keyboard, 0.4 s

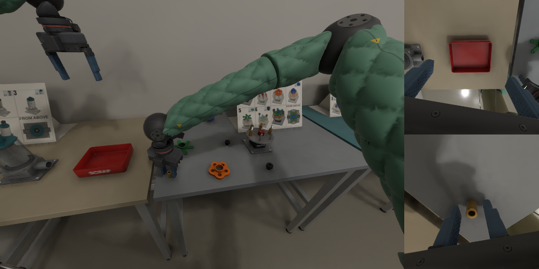R -127 426 339, 0 100 0, 94 0 -33, 34. L -416 108 494, -1 100 0, 100 1 -8, 110. Base. Camera 451, 0 58 81, 100 0 0

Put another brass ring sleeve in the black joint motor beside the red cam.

R> f1 x31
